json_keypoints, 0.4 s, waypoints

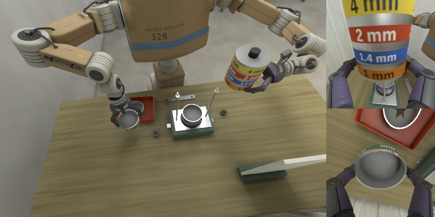R 376 -303 147, 14 1 -99, -16 99 -1, 92, tips 0 -55 146, 0 53 147. L 443 155 350, -5 -100 0, -100 5 0, 91, tips 0 56 146, 0 -52 147. Base. Camera 720 -190 774, -49 8 -87, 27 96 -6
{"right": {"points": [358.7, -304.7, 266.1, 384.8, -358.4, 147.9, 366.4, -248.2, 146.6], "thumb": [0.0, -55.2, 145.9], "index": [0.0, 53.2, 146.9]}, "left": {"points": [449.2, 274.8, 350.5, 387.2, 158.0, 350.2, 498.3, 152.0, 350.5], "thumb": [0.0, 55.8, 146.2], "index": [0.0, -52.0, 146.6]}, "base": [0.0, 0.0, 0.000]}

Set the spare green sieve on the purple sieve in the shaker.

{"right": {"points": [318.9, -222.9, 276.6, 348.3, -264.2, 157.6, 318.5, -172.1, 157.6], "thumb": [0.0, -25.2, 143.8], "index": [0.0, 7.4, 137.9]}, "left": {"points": [449.3, 275.3, 351.1, 394.8, 158.1, 350.9, 491.0, 152.9, 351.2], "thumb": [0.0, 17.9, 141.7], "index": [0.0, 3.0, 131.6]}, "base": [0.0, -0.1, 0.000]}
